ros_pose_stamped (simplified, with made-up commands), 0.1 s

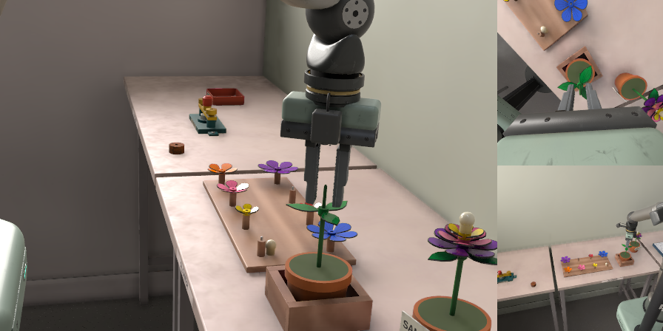R 511 -14 1015, 0 0 -100, 88 -48 0, 22. Camera 224 -749 1312, 23 92 -32, 97 -23 4
pose: {position: {x: 0.5107, y: -0.0140, z: 1.0147}, orientation: {x: 0.861, y: 0.509, z: 0.001, w: 0.001}}
gripper: {position: 0.0217}

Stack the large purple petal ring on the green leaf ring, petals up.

pose: {position: {x: 0.5110, y: -0.0130, z: 1.0377}, orientation: {x: 0.860, y: 0.509, z: 0.001, w: 0.001}}
gripper: {position: 0.0247}
